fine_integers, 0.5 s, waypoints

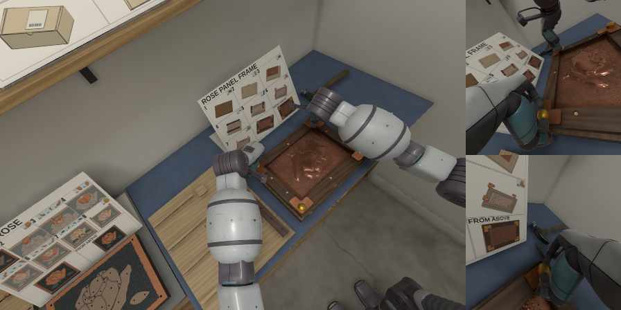R 749 -193 846, 3 -1 -100, 56 -83 3, 9, tips 22 37 133, 27 78 134, 9 56 78. L 713 136 848, 4 -4 -100, -59 80 -5, 14, tips 24 -34 134, 26 -83 136, 8 -54 93. Base. Camera 341 328 1607, 52 -15 -84, -52 -84 -16
74856,-19327,84648,29846,9132,361,938,2222,3679,13274,2666,7754,13422,875,5559,7849,71298,13642,84807,-9747,29636,-778,1434,2447,-3375,13357,2580,-8283,13559,837,-5416,9299,0,0,0

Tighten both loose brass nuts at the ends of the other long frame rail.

74790,-19080,84488,30803,2235,-17,1000,2260,3628,13265,2665,7836,13421,875,5561,7831,71369,13633,84742,-9750,29647,-783,1427,2505,-3343,13348,2582,-8287,13554,838,-5420,9314,16,16,4
